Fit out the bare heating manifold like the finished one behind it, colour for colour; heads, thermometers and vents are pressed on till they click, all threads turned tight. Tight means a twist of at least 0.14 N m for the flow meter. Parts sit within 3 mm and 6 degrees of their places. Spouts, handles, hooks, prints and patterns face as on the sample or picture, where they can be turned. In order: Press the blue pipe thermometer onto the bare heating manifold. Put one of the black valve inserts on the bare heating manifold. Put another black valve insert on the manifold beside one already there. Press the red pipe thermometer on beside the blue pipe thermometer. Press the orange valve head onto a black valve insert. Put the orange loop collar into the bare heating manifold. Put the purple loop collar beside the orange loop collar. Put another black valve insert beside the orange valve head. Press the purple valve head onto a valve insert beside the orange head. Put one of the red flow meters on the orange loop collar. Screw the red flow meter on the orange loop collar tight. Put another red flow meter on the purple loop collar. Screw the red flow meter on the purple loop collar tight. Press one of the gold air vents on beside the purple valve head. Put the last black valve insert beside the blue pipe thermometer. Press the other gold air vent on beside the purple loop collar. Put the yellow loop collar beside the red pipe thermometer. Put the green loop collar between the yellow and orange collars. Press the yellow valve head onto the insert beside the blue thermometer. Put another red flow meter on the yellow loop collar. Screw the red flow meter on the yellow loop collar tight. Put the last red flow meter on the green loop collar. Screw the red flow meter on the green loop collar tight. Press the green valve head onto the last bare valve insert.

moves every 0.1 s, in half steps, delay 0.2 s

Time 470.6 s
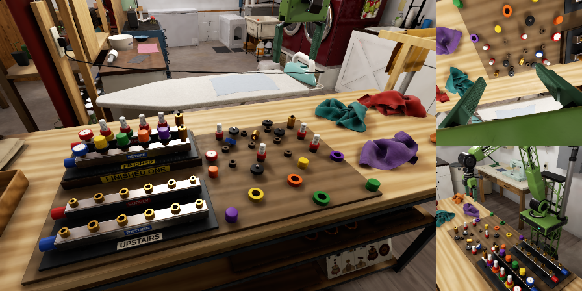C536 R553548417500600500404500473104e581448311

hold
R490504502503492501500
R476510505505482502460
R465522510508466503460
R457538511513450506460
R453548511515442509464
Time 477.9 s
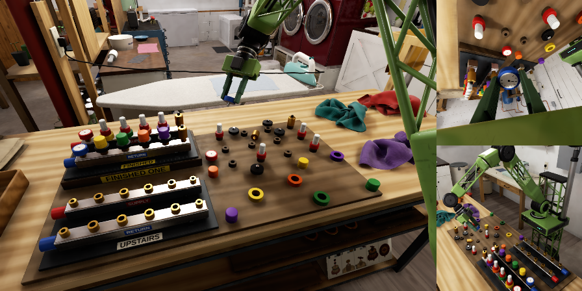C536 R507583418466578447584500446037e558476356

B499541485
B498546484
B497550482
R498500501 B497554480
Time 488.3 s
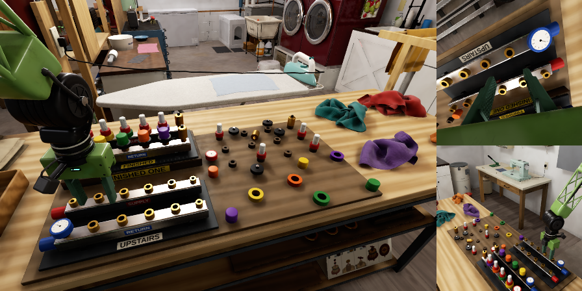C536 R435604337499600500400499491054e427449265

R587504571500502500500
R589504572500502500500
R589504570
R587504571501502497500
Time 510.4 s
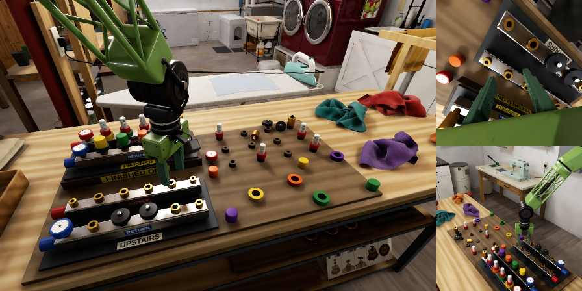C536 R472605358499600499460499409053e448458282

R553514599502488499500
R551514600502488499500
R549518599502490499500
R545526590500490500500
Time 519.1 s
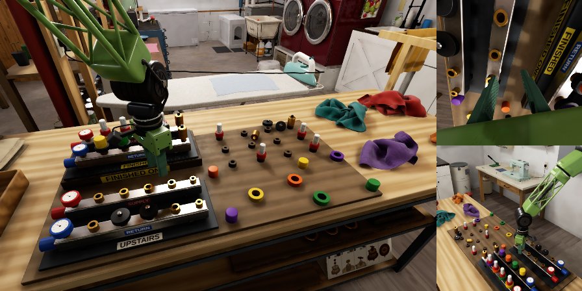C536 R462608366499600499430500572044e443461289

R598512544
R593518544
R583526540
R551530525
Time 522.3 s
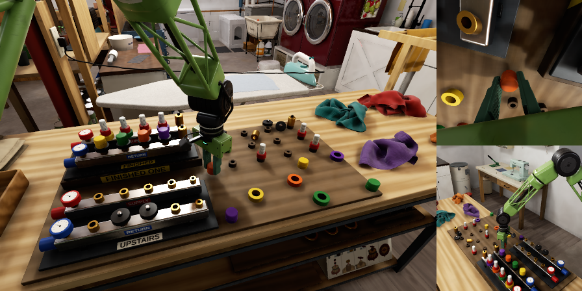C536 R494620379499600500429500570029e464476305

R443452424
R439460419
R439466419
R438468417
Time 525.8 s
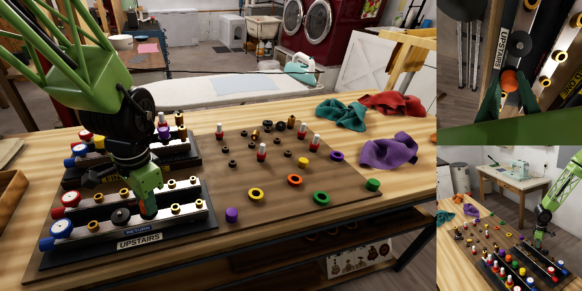C536 R460608334500600501429500570029e441451269

R500500500
R500496500
R500480500
R500464500
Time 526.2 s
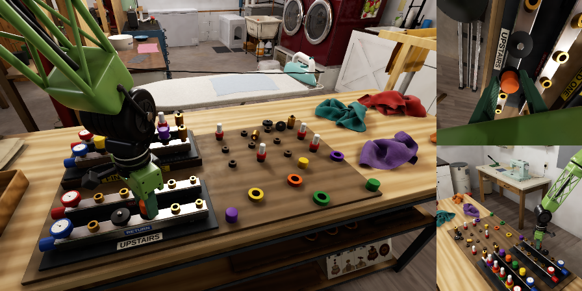C536 R460609333500600500429500570040e441451269

R500464500
R500474500
R500472500
R500464500
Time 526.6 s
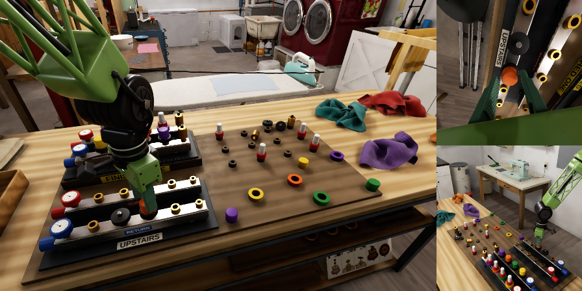C536 R460603333500600500429500570040e440449265

R500466500
R500472500
R500486500
R500496500
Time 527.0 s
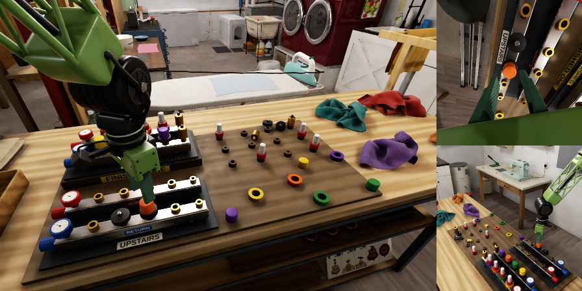C536 R460596333500600500429500570040e438447259

hold
R500500500
B500499499
B504491494
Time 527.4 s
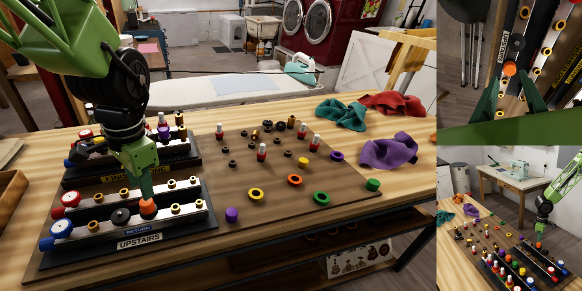C536 R460594333500600500429500570040e438446258

B511478484
B519465474
B524457467
B524457467
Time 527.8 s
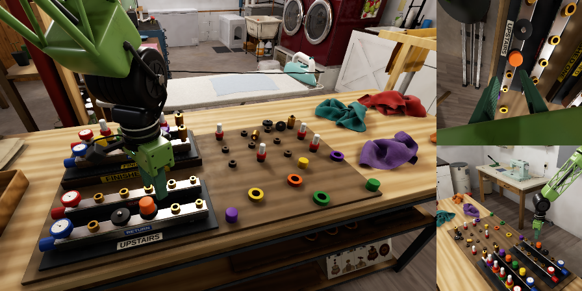C536 R471594334500600500431500572040e443446258

B522464472
B515477481
B506491492
hold
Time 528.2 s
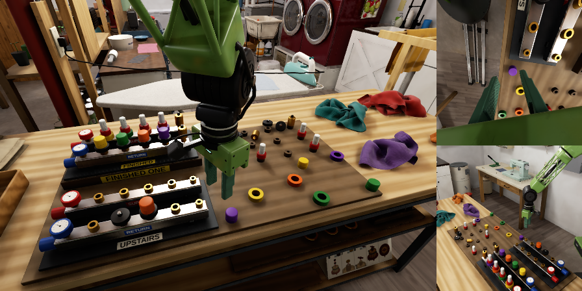C536 R503594334500600500438500578040e469446262

hold
hold
hold
hold
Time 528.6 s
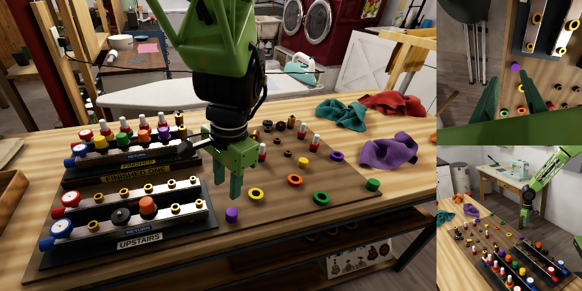C536 R504594334500600500438500579040e473446262

R503500503500500500515
R521498515500502500500
R543498532
R567510548500504500500
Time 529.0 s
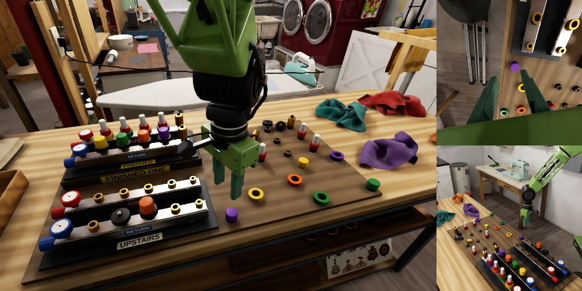C536 R505594335500600500438500579049e473447262

R581526560500506500500
R586536564500508500500
R586536564502508499500
R586536564502506499500
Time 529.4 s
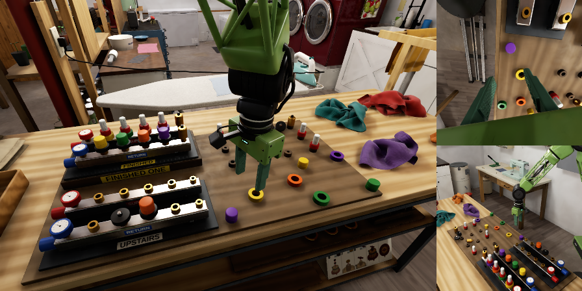C536 R520597346500600499441500581055e481451271

R587538566502506499500
R587540566501506497500
R586538562501506497500
R581542560500506500500
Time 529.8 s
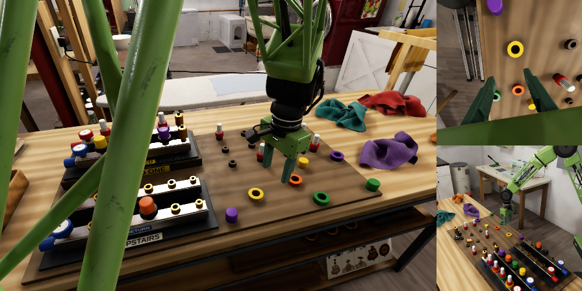C536 R539605360499600500446500584055e495461286

R574546554500506500500
R547546537502504499500
R519540516
R503526503
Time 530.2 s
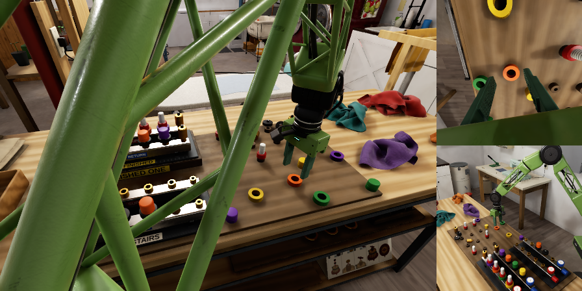C536 R555615372499600499449500586055e507473299

R500516500
hold
R500500500
hold
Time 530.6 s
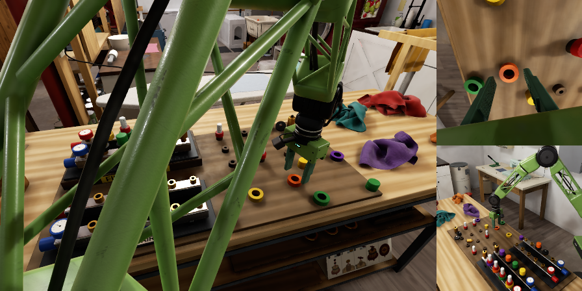C536 R556620373500600500449500586055e511477303

hold
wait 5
R498514501
R498528501
R500530500
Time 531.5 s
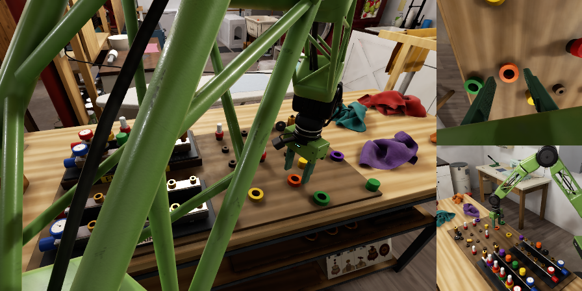C536 R556620373500600500449500586055e511477303

R499520498
R499514498
R500512500
hold
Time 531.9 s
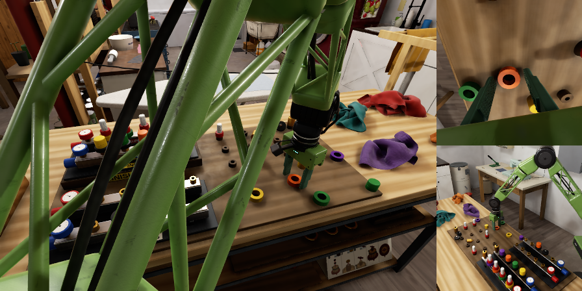C536 R556625373500600500449500586055e512479305

R500502500
R500500500499500498481
hold
hold
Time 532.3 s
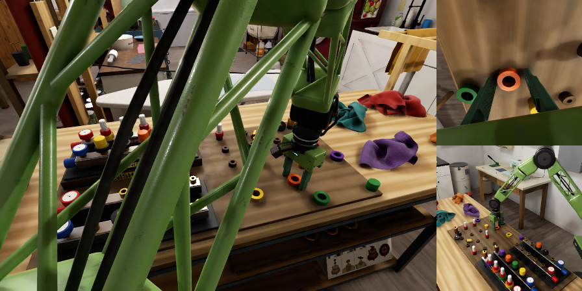C536 R556627373500600500449500586055e512480306

hold
hold
R500492500
R495482498500500500495
R467470494
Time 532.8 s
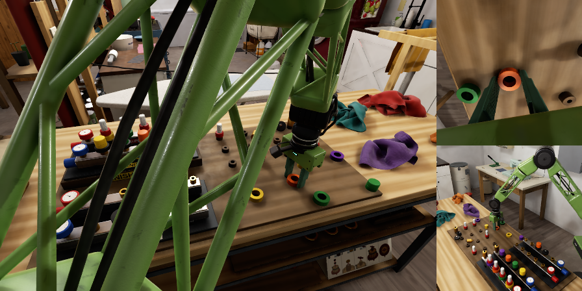C536 R556627373501600500449500586040e512480306

R437462489
R412462484
R399472480499500503500
R394478483
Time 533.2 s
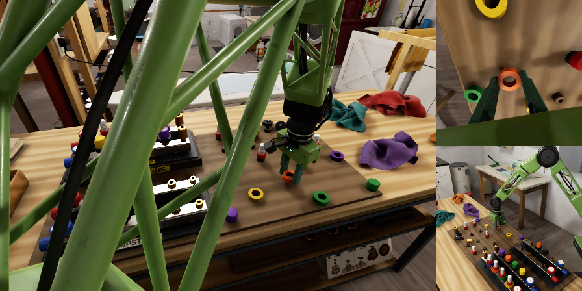C536 R549621372501600500449500586040e507475303

R393478481
R392478479
R393478481
R394480483
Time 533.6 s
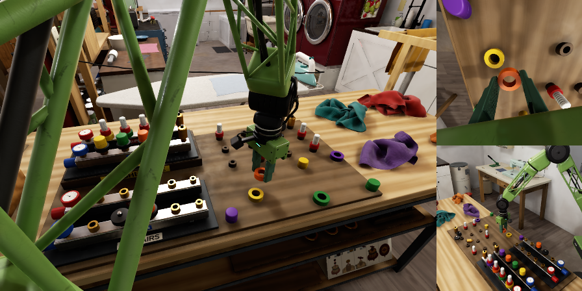C536 R527615368500600500449500586040e493467298

R393480481
R395480480
R393478481
R393478481
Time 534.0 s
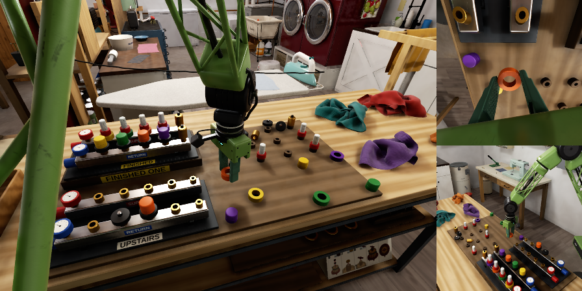C536 R504611363500600500449500586040e479460292

R393480481
R395480480
R393482481
R396484482
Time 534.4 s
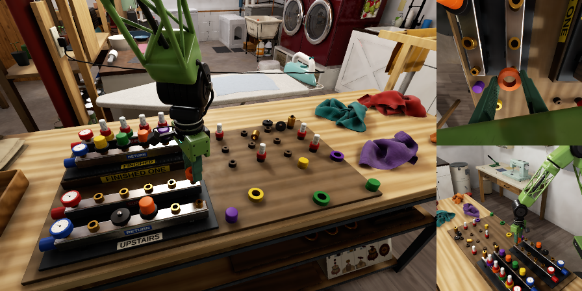C536 R480606359500600500449500586040e466455286

R402494482
R435514488
R468530496
R491528499
